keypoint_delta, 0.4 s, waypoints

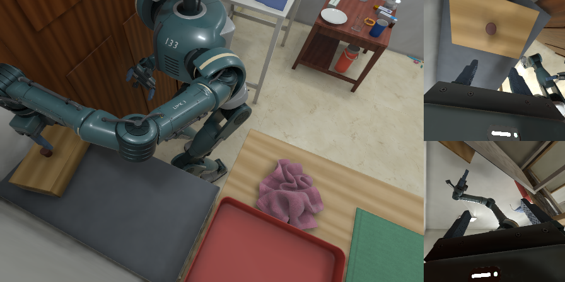R -273 792 715, 5 -28 -96, 62 76 -19, 110. L -423 607 365, -1 100 0, 20 1 98, 70. Base. Camera 1567, 4 86 50, 100 -5 0

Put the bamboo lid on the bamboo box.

R500500500 L535477505501500500501501500 B500500500
